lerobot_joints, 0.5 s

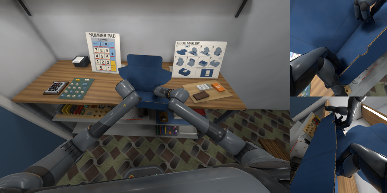R joints 10 44 -33 115 26 -39 -12, 587 -145 898, 52 -5 -85, 51 82 26, 0, tips 11 39 121, 24 50 124, 6 53 126, -14 43 56. L joints 28 20 -43 105 3 -88 32, 572 63 912, 5 26 -97, -96 27 2, 64, tips 8 21 117, 25 -58 123, 6 -60 123, -13 -43 70. Torso joints 682. Base. Head -6 49. Camera 126 -8 1434, 65 -6 -76, -10 -100 0
{"right_j1.pos": 10.4, "right_j2.pos": 44.1, "right_j3.pos": -33.2, "right_j4.pos": 115.5, "right_j5.pos": 25.5, "right_j6.pos": -38.5, "right_j7.pos": -12.4, "right_grip.pos": 0, "right_thumb_x.pos": 11.2, "right_thumb_y.pos": 39.0, "right_thumb_z.pos": 121.4, "right_index_x.pos": 23.7, "right_index_y.pos": 49.9, "right_index_z.pos": 124.3, "right_middle_x.pos": 5.6, "right_middle_y.pos": 52.9, "right_middle_z.pos": 126.1, "right_ring_x.pos": -13.6, "right_ring_y.pos": 43.0, "right_ring_z.pos": 56.1, "left_j1.pos": 27.9, "left_j2.pos": 20.0, "left_j3.pos": -43.0, "left_j4.pos": 105.1, "left_j5.pos": 2.5, "left_j6.pos": -87.6, "left_j7.pos": 31.7, "left_grip.pos": 66, "left_thumb_x.pos": 7.8, "left_thumb_y.pos": 21.2, "left_thumb_z.pos": 117.1, "left_index_x.pos": 24.5, "left_index_y.pos": -57.9, "left_index_z.pos": 123.0, "left_middle_x.pos": 5.6, "left_middle_y.pos": -60.2, "left_middle_z.pos": 123.3, "left_ring_x.pos": -13.3, "left_ring_y.pos": -43.4, "left_ring_z.pos": 70.0, "t1.pos": 682.4, "forward.pos": 0.0, "left.pos": 0.0, "turn_left.pos": 0.0, "pan.pos": -5.7, "tilt.pos": 49.4}

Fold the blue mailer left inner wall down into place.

{"right_j1.pos": 13.1, "right_j2.pos": 46.3, "right_j3.pos": -34.3, "right_j4.pos": 113.6, "right_j5.pos": 31.0, "right_j6.pos": -36.4, "right_j7.pos": -15.4, "right_grip.pos": 0, "right_thumb_x.pos": 18.2, "right_thumb_y.pos": 65.0, "right_thumb_z.pos": 109.5, "right_index_x.pos": 22.7, "right_index_y.pos": 35.9, "right_index_z.pos": 117.8, "right_middle_x.pos": 5.6, "right_middle_y.pos": 35.0, "right_middle_z.pos": 114.9, "right_ring_x.pos": -13.6, "right_ring_y.pos": 43.1, "right_ring_z.pos": 56.1, "left_j1.pos": 27.5, "left_j2.pos": 19.1, "left_j3.pos": -43.3, "left_j4.pos": 104.3, "left_j5.pos": 1.4, "left_j6.pos": -88.5, "left_j7.pos": 33.9, "left_grip.pos": 66, "left_thumb_x.pos": 8.5, "left_thumb_y.pos": 20.8, "left_thumb_z.pos": 117.5, "left_index_x.pos": 24.7, "left_index_y.pos": -57.8, "left_index_z.pos": 122.5, "left_middle_x.pos": 5.6, "left_middle_y.pos": -60.0, "left_middle_z.pos": 123.2, "left_ring_x.pos": -13.3, "left_ring_y.pos": -43.0, "left_ring_z.pos": 69.5, "t1.pos": 681.9, "forward.pos": 0.0, "left.pos": 0.0, "turn_left.pos": 0.0, "pan.pos": -5.9, "tilt.pos": 49.4}
